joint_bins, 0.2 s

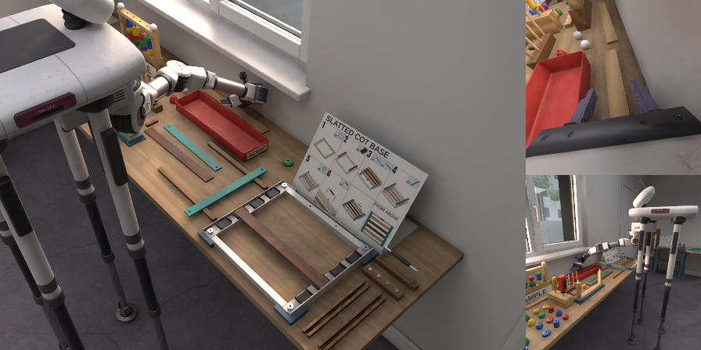R joints -37 79 116 59 139 93 -126, 846 286 50, 1 86 -51, 100 -1 1, 62. Torso joints 655. Base. Camera -273 -1180 1310, 49 55 -68, 75 -66 0

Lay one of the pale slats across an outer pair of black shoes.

128 128 128 128 128 128 127 144 128 128 128 128
